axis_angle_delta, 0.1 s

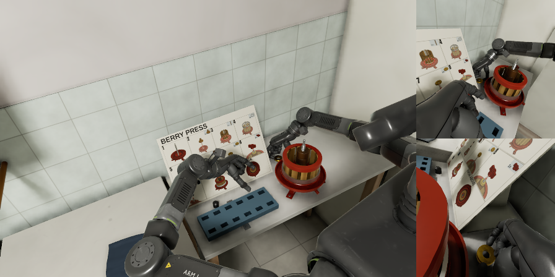R 576 -285 9, -22 23 -95, 72 70 0, 19, tips 17 23 107, 17 69 108, 7 44 67, -10 42 60, -22 40 54. L 457 -31 172, -55 -50 -67, -67 74 0, 59, tips 15 3 124, 15 -97 126, 7 -44 74, -10 -40 66, -21 -39 60. Base. Camera -66 386 883, 69 -37 -62, -54 -83 -10

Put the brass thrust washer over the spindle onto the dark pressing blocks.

right position: 0.0 -0.1 0.4; gripper: 0.4; thumb: 0.0 0.1 -0.1; index: 0.1 -0.5 -0.2; middle: 0.0 0.0 0.0; ring: 0.0 0.0 0.0; little: 0.1 0.1 -0.1
left position: 0.0 0.0 0.0; gripper: 5.9; index: 0.0 0.0 0.0; middle: 0.0 0.0 0.0; ring: 0.0 0.0 0.0; little: 0.0 0.0 0.0
base: 0.0 0.0 0.0
